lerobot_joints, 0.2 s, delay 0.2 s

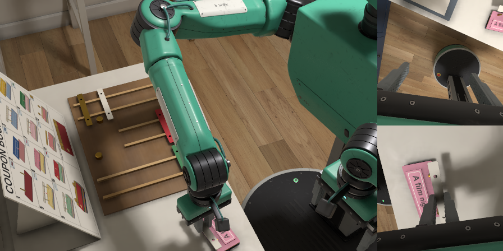R joints 105 8 -108 90 -74 75 -11, 556 60 53, 0 -1 -100, 100 -3 0, 15. L joints 110 63 -79 127 -64 107 -111, 401 280 233, 0 0 -100, 0 -100 0, 110. Torso joints 554. Base. Camera 905 539 1059, -36 -56 -75, -84 54 0
{"right_j1.pos": 105.4, "right_j2.pos": 7.8, "right_j3.pos": -107.8, "right_j4.pos": 89.9, "right_j5.pos": -74.3, "right_j6.pos": 75.4, "right_j7.pos": -10.7, "right_grip.pos": 13, "left_j1.pos": 110.5, "left_j2.pos": 63.4, "left_j3.pos": -78.9, "left_j4.pos": 127.4, "left_j5.pos": -64.0, "left_j6.pos": 107.0, "left_j7.pos": -111.2, "left_grip.pos": 100, "t1.pos": 554.1, "forward.pos": 0.0, "left.pos": 0.0, "turn_left.pos": 0.0}

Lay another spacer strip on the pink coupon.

{"right_j1.pos": 105.5, "right_j2.pos": 8.1, "right_j3.pos": -107.9, "right_j4.pos": 90.6, "right_j5.pos": -74.5, "right_j6.pos": 75.2, "right_j7.pos": -10.3, "right_grip.pos": 7, "left_j1.pos": 110.5, "left_j2.pos": 63.4, "left_j3.pos": -78.9, "left_j4.pos": 127.4, "left_j5.pos": -64.0, "left_j6.pos": 107.0, "left_j7.pos": -111.2, "left_grip.pos": 100, "t1.pos": 554.0, "forward.pos": 0.0, "left.pos": 0.0, "turn_left.pos": 0.0}
